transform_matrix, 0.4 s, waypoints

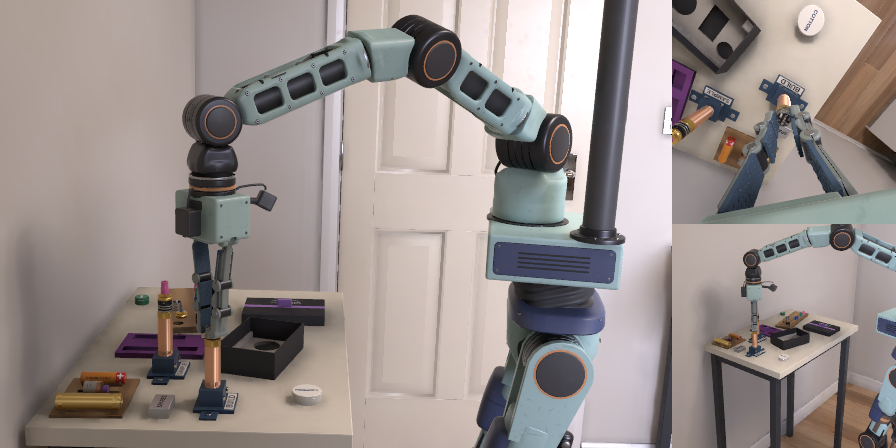R 473 488 129, 0 0 -100, -83 55 0, 18. Base. Camera 104 1507 498, 18 -96 -21, -98 -20 3
matrix: -0.550 -0.835 -0.002 0.473 -0.835 0.550 0.000 0.488 0.001 0.001 -1.000 0.129; gripper: 0.018
base: 0.000 0.000 0.000

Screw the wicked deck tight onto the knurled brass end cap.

matrix: -0.544 -0.839 0.002 0.473 -0.839 0.544 0.000 0.489 -0.001 -0.002 -1.000 0.128; gripper: 0.029
